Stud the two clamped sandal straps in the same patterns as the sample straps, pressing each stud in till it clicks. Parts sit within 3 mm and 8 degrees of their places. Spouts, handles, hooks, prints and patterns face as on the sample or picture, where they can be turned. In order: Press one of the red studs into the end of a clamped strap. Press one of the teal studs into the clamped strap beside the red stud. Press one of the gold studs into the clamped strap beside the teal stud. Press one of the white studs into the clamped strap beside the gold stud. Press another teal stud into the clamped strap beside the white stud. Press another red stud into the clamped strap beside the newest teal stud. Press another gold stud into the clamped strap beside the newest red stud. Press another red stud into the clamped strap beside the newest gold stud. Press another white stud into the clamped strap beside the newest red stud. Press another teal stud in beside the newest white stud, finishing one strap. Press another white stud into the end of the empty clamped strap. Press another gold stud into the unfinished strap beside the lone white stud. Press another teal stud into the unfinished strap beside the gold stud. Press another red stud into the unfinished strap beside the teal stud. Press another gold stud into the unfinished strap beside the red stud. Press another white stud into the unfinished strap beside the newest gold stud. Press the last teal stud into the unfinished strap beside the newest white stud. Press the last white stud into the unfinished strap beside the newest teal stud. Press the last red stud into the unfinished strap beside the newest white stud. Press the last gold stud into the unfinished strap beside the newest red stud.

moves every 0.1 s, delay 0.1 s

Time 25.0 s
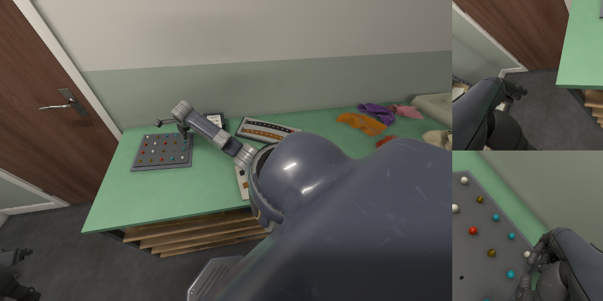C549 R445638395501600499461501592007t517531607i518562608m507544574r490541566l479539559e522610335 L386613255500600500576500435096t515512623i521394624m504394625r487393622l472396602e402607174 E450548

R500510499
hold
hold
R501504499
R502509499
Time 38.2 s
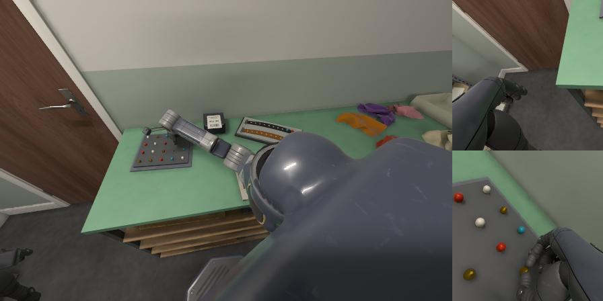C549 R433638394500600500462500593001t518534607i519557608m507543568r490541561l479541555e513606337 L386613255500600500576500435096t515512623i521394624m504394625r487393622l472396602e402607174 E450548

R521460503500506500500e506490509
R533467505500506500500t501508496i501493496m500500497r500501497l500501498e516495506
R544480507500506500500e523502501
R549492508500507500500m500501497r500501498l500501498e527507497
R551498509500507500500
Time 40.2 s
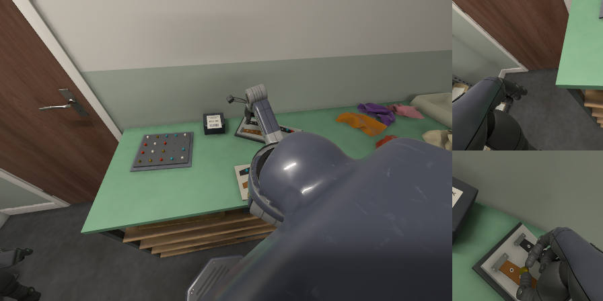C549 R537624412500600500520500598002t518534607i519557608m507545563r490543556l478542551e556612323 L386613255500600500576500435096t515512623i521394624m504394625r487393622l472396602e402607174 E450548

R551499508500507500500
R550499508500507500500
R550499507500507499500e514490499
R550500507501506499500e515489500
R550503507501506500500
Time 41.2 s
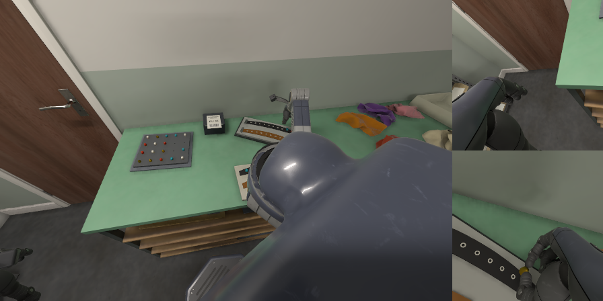C549 R583635420500600499537501593002t518534607i519557608m507545563r490543556l478542551e565607321 L386613255500600500576500435096t515512623i521394624m504394625r487393622l472396602e402607174 E450548

R500509499
hold
hold
R500499499
hold
R500501499
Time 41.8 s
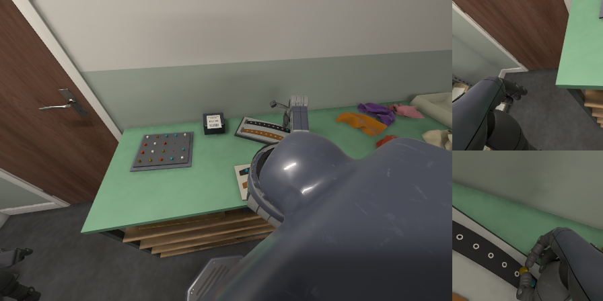C549 R583639420500600499537500593002t518534607i519557608m507545563r490543556l478542551e564608321 L386613255500600500576500435096t515512623i521394624m504394625r487393622l472396602e402607174 E450548

R501503499
R501505499
R500506499
R500506499
R500504499
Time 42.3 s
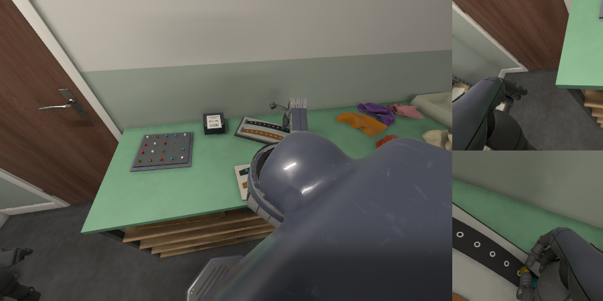C549 R583642420500600499537501593002t518534607i519557608m507545563r490543556l478542551e564608321 L386613255500600500576500435096t515512623i521394624m504394625r487393622l472396602e402607174 E450548

R500502499
hold
hold
hold
R501500499t503514493i502488493m500500501r500499501
R501501499t504521487i504482487
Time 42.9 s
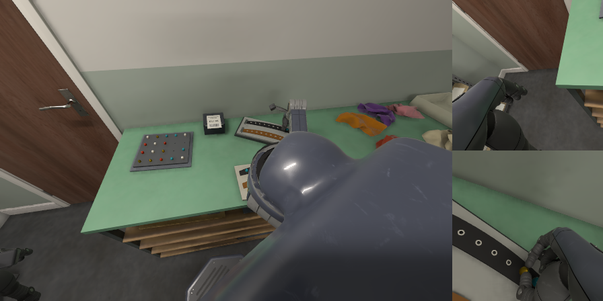C549 R583643420500600499537500593002t518534607i519557608m507545563r490543556l478542551e564609320 L386613255500600500576500435096t515512623i521394624m504394625r487393622l472396602e402607174 E450548

R500502499t504523485i505480485
R500503499m500500499r500501499
R500505499
R500507499
R500509499
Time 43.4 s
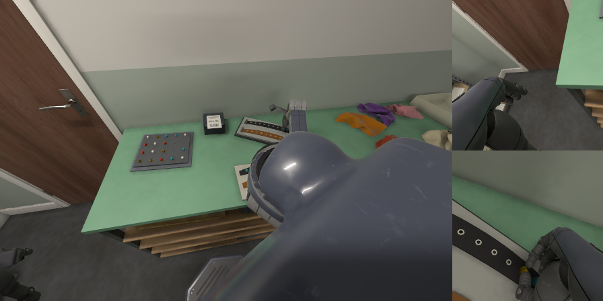C549 R584643421500600500537500593002t519534607i518557608m507545563r490543556l478542551e564609321 L386613256500600500576500435096t515512623i521394624m504394625r487393622l472396602e402607174 E450548

R500512499
R500514499
R500516499
Rt502523486
hold
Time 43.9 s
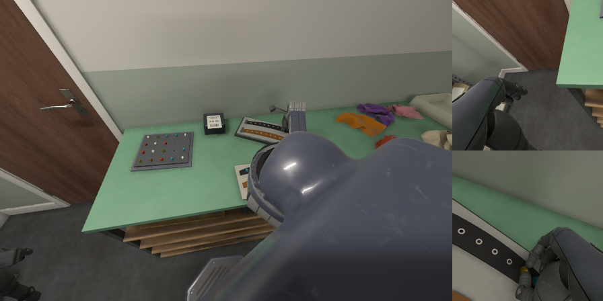C549 R584643421501600502537498593002t519534606i518557608m507545563r490543556l478542551e564610321 L386613256501600500576500435096t515512623i521394624m504394625r487393622l472396602e402607175 E450548

hold
R501511499t500512494i502488494
R500506499t501500500i500499500e503499499
R500502499t500498500i500501500
R500497499t500497501i500503500
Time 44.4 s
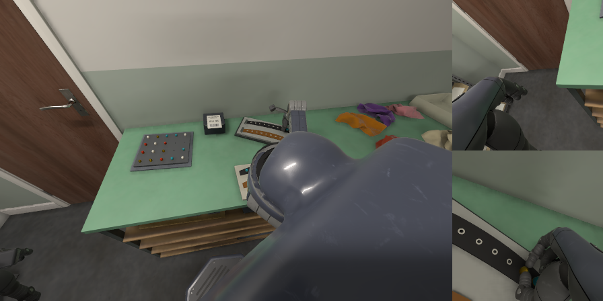C549 R583643420500600500537500593003t519533606i519557608m507545563r490543556l478542551e564609320 L386613256500600500576500435096t515512623i521394624m504394625r487393622l472396602e402606174 E450548

R500489499t500496500i500504500
R499479499t499499500i499505500m500499503r500499502l500499501
R495468498501498500500m500499507r500500504l501498505
R488461498500495500500m500498507r500499504l500499503
R476464497500493500500m499500506l501498503
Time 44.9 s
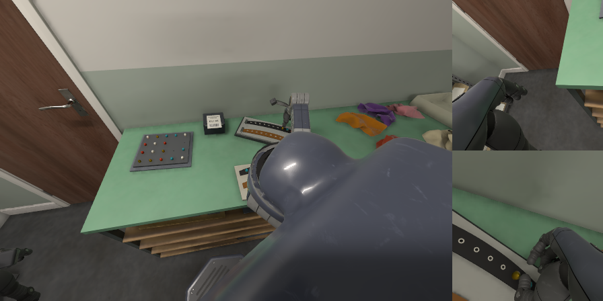C549 R581630420500600500534500594007t518531606i518563608m507543569r490543560l478540555e566606322 L386613255500600500576500435096t515512623i521394624m504394625r487393622l472396602e402606174 E450548

R462473496500493500500m499500504r500497504l501498503
R453486495500493500500r500498504e494502503
R450495495500493500500m500500502r500499504
R450499494500492501500l500500501
R450499494499492501500r500500502
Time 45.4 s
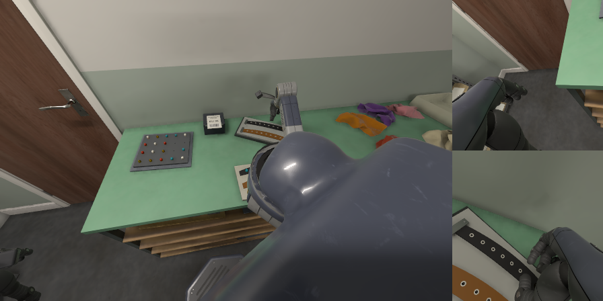C549 R556623418500600500520500598007t518531606i518563608m506543573r490540565l479538558e561608323 L386613255500600500576500435096t515512623i521394624m504394625r487393622l472396602e402607174 E450548

R449499495499492500500l500501501
R449500495500491500500
R449499495500491501500l500501501
R450499495500491501500e488500508
R450499495500491500500e489499508
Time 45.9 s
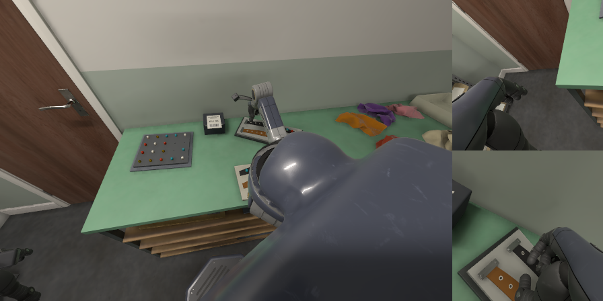C549 R527623416500600500504500600007t518531606i518563608m506543574r490540566l479539559e554610327 L386613255500600500576500435096t515512623i521394624m504394625r487393622l472396602e402607174 E450548

R450499495500491500500e486498509
R449499495500491500500e484498510
R449499495500491501500e483497511
R450499495500492501500
R450499495501492500500
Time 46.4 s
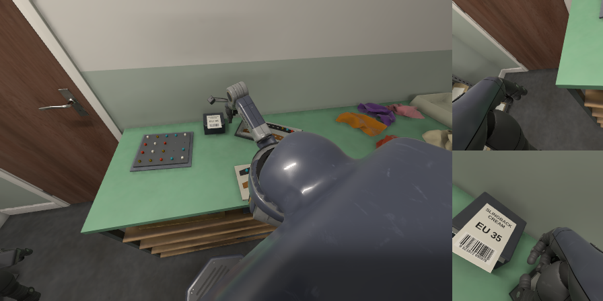C549 R496623413500600500485500599007t518531606i518563608m506543574r490540566l479539559e545608333 L386613255500600500576500435096t515512623i521394624m504394625r487393622l472396602e402607174 E450548

R450499495500492500500
R450499494500492500500
R450499494500492500500
R450499495500492501500
R450499495501492501500e475488511
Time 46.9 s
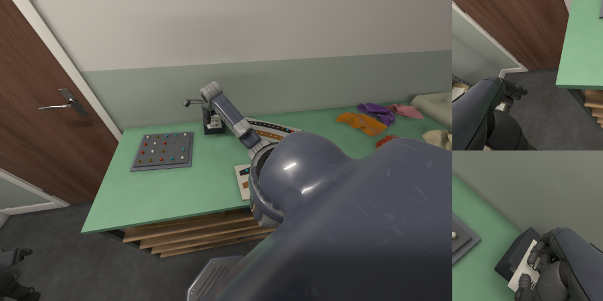C549 R470623411500600499471501596007t518531606i518563608m506543574r490540566l479539559e532604339 L386613255500600500576500435096t515512623i521394624m504394625r487393622l472396602e402607174 E450548

R451501495501493500500e474487510
R452508495500494500500
R456516495500494501500
R468526496
R481534498
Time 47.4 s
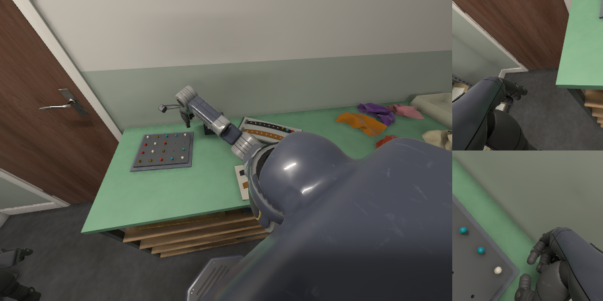C549 R445633409500600499461501592007t518531606i518563608m506543574r490540566l479539559e518601341 L386613255500600500576500435096t515512623i521394624m504394625r487393622l472396602e402607174 E450548

R492530499
R499520499
R501510499
hold
hold
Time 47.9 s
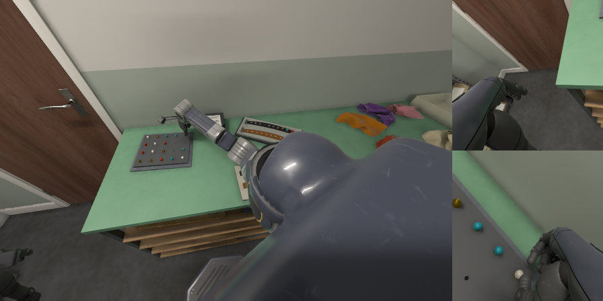C549 R443641409500600500461500592007t518531606i518563608m506543574r490540566l479539559e516604339 L386613255500600500576500435096t515512623i521394624m504394625r487393622l472396602e402607174 E450548

hold
R501503498
R501508498
R501509498
R501508499t500504500i501496500
R501506499t500505500i501495500
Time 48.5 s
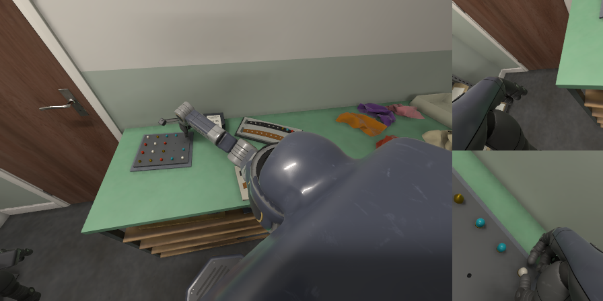C549 R443644409500600500461500592007t518531606i518563608m506543574r490540566l479539559e517606338 L386613255500600500576500435096t515512623i521394624m504394625r487393622l472396602e402607174 E450548

Ri501495500
R500500499i500495500m500500501
Rt500498499i500499499
Rt500501498i500497498m500500499r500500498l500500499
Rt500504497i501495497m500500497r500500497l500500497
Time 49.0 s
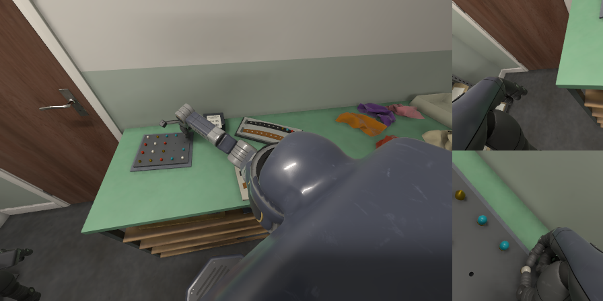C549 R443646409500600500461500592002t518534606i519558607m506543574r490540566l479539559e516606337 L386613255500600500576500435096t515512623i521394624m504394625r487393622l472396602e402607174 E450548

Rt501506497i501495497m500500497l501500497
Ri501493497m500500497r500500497
R501498499t500507497m500500497r500500497l501501498
R501490499t500507497m500500497r500500497l500500498
R501480500m500500497r500500497l500500498e501491507
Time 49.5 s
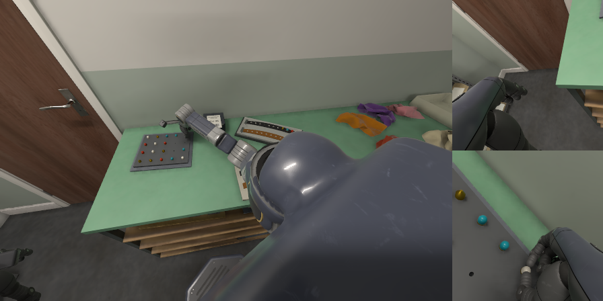C549 R443645408500600500461500592001t518534606i518557608m506543569r491540561l479540555e517606338 L386613255500600500576500435096t515512623i521394624m504394625r487393622l472396602e402607174 E450548

R505467500500503500500m500500497r500500497l500500498
R511458500500506500500
R524459502500507500500m500500497r499501498l500501498
R536467503500507500500
R546482504500508500500
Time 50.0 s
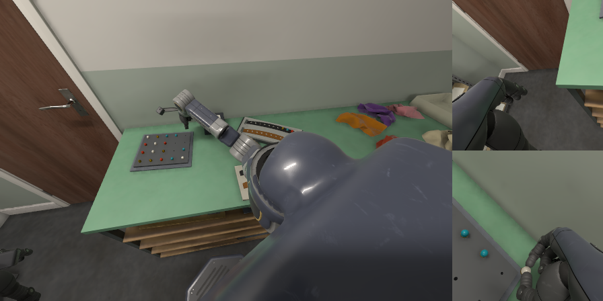C549 R451626410500600500469500595001t518534606i518557608m506543565r490540558l479540552e522601341 L386613255500600500576500435096t515512623i521394624m504394625r487393622l472396602e402607174 E450548

R551494505499508500500m500501499r500501499l500501499e528506496
R553499505499508500500e528507494
R553499505500509499500e526508492
R553500505500509499500m500501499r500502499e524507491
R552499505500509500500
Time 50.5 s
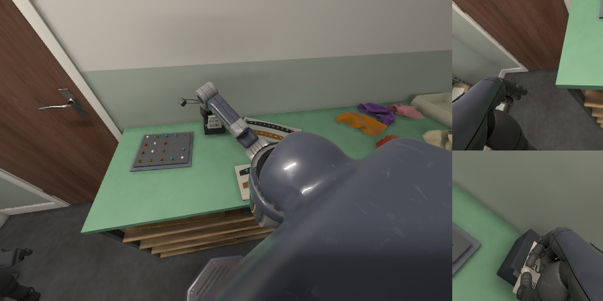C549 R479623412500600500485500599002t518534606i518557608m506544563r490541557l478542551e537606337 L386613255500600500576500435096t515512623i521394624m504394625r487393622l472396602e402606174 E450548

R553499505500510500500
R553500505500510499500
R552500504500509500500
R552499504500509500500
R552499505500510499500e518499493
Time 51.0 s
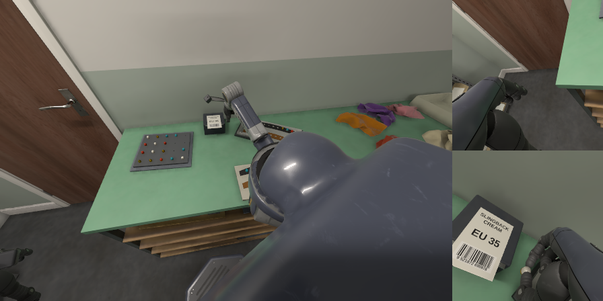C549 R511623416500600500505500600002t518534606i518557608m506545562r490543556l478542551e547609331 L386613255500600500576500435096t515512623i521394624m504394625r487393622l472396602e402607174 E450548

R553499505500510499500e518497494
R553499505500509500500e516498494
R552499505500509500500e514498494
R552499505500509500500e514496495
R552498505500508500500
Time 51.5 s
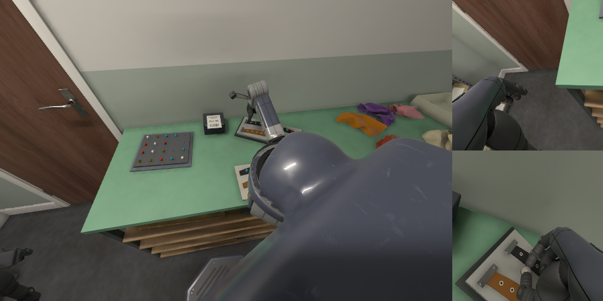C549 R541623419500600500523500597002t518534606i518557608m506545562r490543556l478542551e557608327 L386613255500600500576500435096t515512623i521394624m504394625r487393622l472396602e402607174 E450548

R552499504500508500500
R552500504500507499500
R552503504501507499500
R549509504501506500500
R539521503500504500500
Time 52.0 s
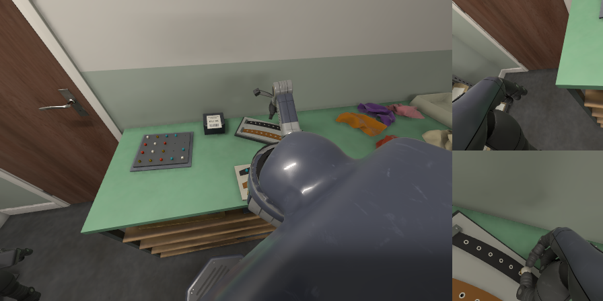C549 R567625422500600500535500594002t518534606i518557608m506545562r490543556l478542551e563605325 L386613255500600500576500435096t515512623i521394624m504394625r487393622l472396602e402607174 E450548

R526531502
R514530500e501507493
R505520499e501505494
R500509498
R499502498
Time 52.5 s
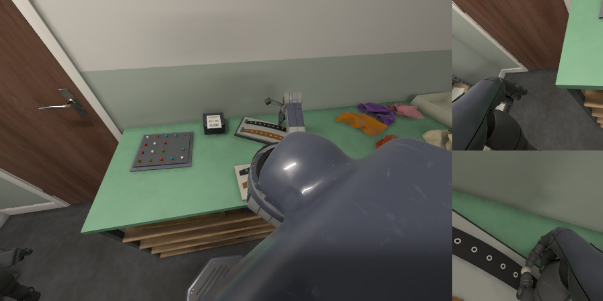C549 R577638423500600499537501593002t518534606i518557608m506545562r490543556l478542551e563607323 L386613255500600500576500435096t515512623i521394624m504394625r487393622l472396602e402607174 E450548

hold
hold
R501502500
R501505500
R500506500
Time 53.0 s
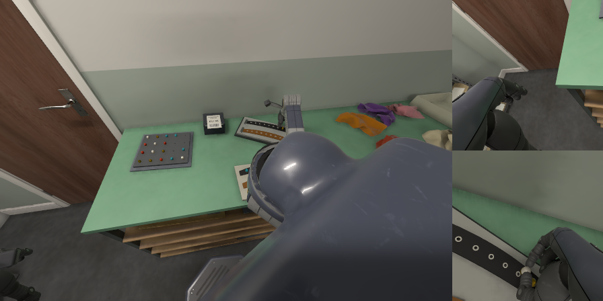C549 R577640423500600499537501593002t518534606i518557608m506545562r490543556l478542551e563607323 L386613255500600500576500435096t515512623i521394624m504394625r487393622l472396602e402607174 E450548

R500506499
R500505499
R500503499
R500501499
hold
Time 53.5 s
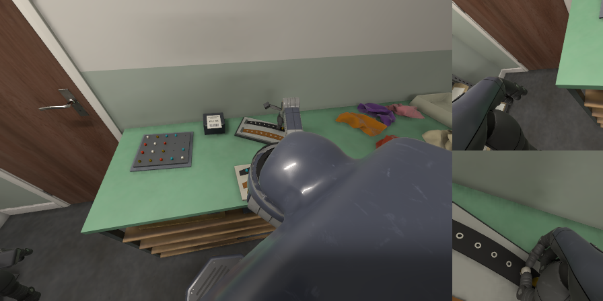C549 R577643423500600499537500593002t517534606i518557608m506545562r490543556l478542551e562608323 L386613255500600500576500435096t515512623i521394624m504394625r487393622l472396602e402607174 E450548

hold
R500499499
Rt502509496i502492495m500500501
R500500499t502516491i503486490r500500501l500500501
R500502499t503522487i504481486
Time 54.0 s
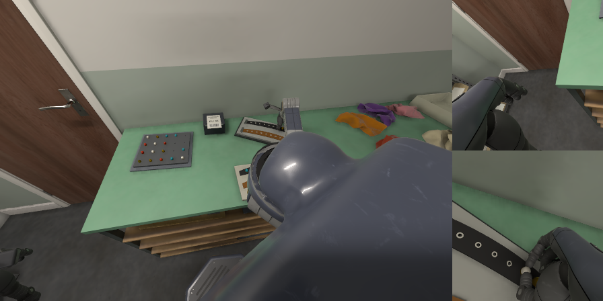C549 R577643423500600499537500593002t518534606i519557608m506545563r490543556l478542551e562608322 L386613255500600500576500435096t515512623i521394624m504394625r487393622l472396602e402607174 E450548

R500502499t503522486
R500503499t503523486i504480486r500500499l500500499
R500505499m500500499
R500507499500500500500
R500509499
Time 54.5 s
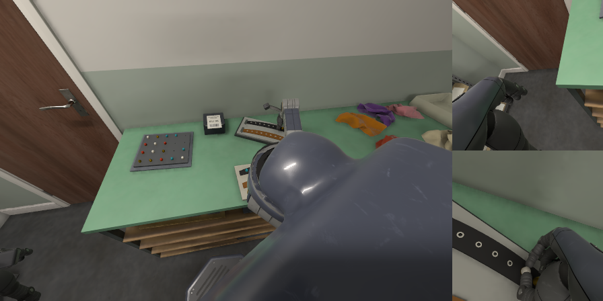C549 R577643424500600501537499593002t517534606i518557608m506545563r490543556l478542551e562609323 L386613256500600500576500435096t515512623i521394624m504394625r487393622l472396602e402607175 E450548

R501512499
R501514499
R500516499
R500517499
hold
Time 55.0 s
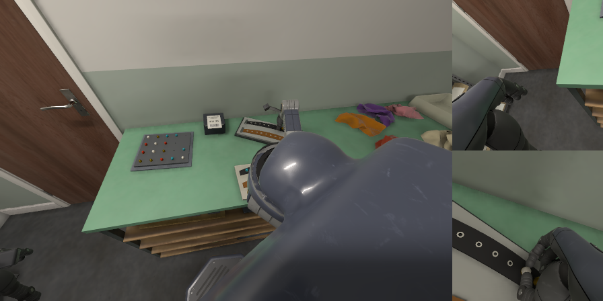C549 R577644425501600502537498593002t517534606i518557608m506545562r490543556l478542551e562609324 L386613256501600500576500435096t515512623i521394624m504394625r487393622l472396602e402607175 E450548

hold
R501518499
R501519499
R501520499
R501521500
